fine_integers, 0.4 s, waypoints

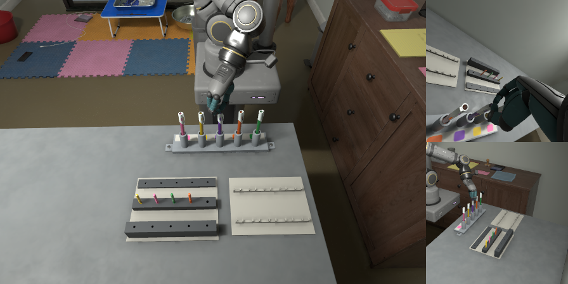R 385 -23 143, 8 -6 -100, 77 -64 10, 0, tips 15 31 91, 16 44 92, 6 38 53. Base. Camera 839 -30 602, -62 -1 -79, 0 100 -2
38520,-2328,14308,27615,12979,637,0,1455,3087,9060,1603,4440,9232,554,3755,5341,0,0,0

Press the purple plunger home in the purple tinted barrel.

38520,-2328,14908,27590,12956,728,129,1675,4715,8084,1908,2868,8064,555,3758,5332,6,2,2
